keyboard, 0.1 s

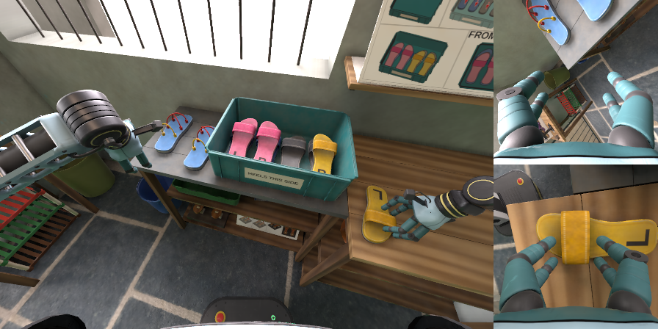R 442 548 232, -34 93 13, 38 1 93, 57, tips 18 -36 132, 19 37 131, -19 37 132, -19 -37 131. L -305 359 352, -30 81 50, 41 59 -70, 90, tips 19 53 131, 19 -53 131, -19 -52 131, -19 53 131. Base. Head 0 50. Camera 594, 0 77 64, 100 0 0

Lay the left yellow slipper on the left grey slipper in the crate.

R> x21 thumb 0 4 0 index 0 -3 0 middle 0 -3 0 ring 0 3 0
